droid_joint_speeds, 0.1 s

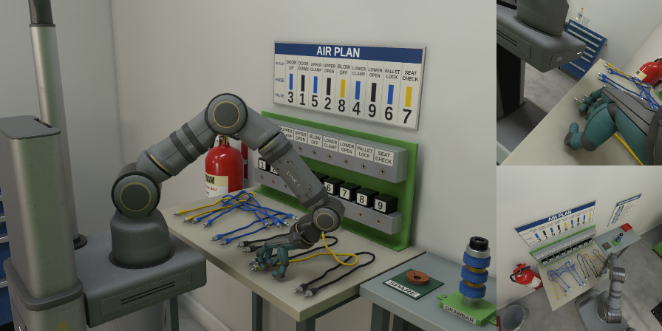R joints 30 44 -13 98 24 82 -141, 302 -167 855, -34 2 -94, -4 100 3, 14, tips 14 21 90, 15 59 92, 5 37 62. Torso joints 554. Base. Camera -360 -957 1426, 58 76 -28, 80 -61 0

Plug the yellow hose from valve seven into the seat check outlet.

[-0.02, -0.22, -0.02, 0.07, -0.05, 0.14, 0.06, 0.85, 0.000, 0.000, 0.000, 0.000, 0.000, 0.000, 0.000, 0.000, 0.000, 0.000, 0.000, 0.000, 0.00]
